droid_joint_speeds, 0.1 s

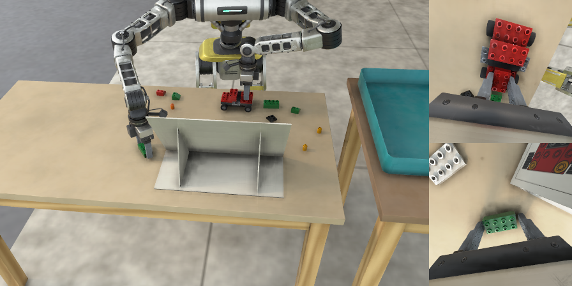R joints 79 42 -93 60 -92 77 -101, 553 -336 17, 0 0 -100, 87 50 0, 74. L joints 89 25 -104 127 -100 79 3, 286 51 56, 0 0 -100, -99 16 0, 30. Torso joints 300. Base. Camera 1615 -70 948, -76 -1 -65, 1 100 -3

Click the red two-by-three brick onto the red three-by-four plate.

[0.00, 0.00, 0.00, 0.00, 0.00, 0.00, 0.00, 0.32, 0.00, 0.00, 0.00, 0.00, 0.00, 0.00, 0.00, 0.81, 0.000, 0.000, 0.000, 0.00]
